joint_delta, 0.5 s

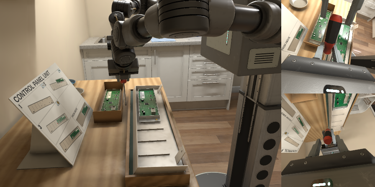R joints 101 36 -98 105 -42 21 80, 531 -59 284, -1 70 -71, -100 -1 0, 48. L joints 101 27 -111 103 -28 15 -97, 532 4 227, 0 -71 -71, -100 0 0, 28. Torso joints 776. Base. Camera 567 871 516, -11 -92 -38, -99 13 -3

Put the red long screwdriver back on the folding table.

R621559392584393532088500 L542485452496443529437474
